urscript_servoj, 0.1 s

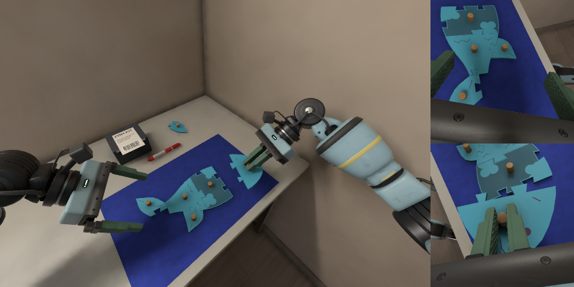R joints 83 32 -50 84 -78 87 -68, 521 -100 92, -26 68 -68, 94 35 -1, 12. L joints 49 62 -22 135 -86 64 -30, 387 170 143, 15 -75 -64, -98 -18 -1, 110. Torso joints 386. Base. Head 0 46. Camera 203 0 510, 70 0 -72, 0 -100 0
servoj([1.4473, 0.5509, -0.8778, 1.4592, -1.3637, 1.5224, -1.1916]) # right
rq_move(227) # right
servoj([0.8490, 1.0807, -0.3880, 2.3482, -1.5039, 1.1099, -0.5192]) # left
rq_move(0) # left
set_torso([0.386])
set_base([0.000, 0.000, 0.0000])
set_head([0.0006, 0.7998])

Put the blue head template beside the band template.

servoj([1.5255, 0.4184, -0.9309, 1.2193, -1.3749, 1.6196, -1.3722]) # right
rq_move(255) # right
servoj([0.8476, 1.0810, -0.3871, 2.3479, -1.5026, 1.1087, -0.5206]) # left
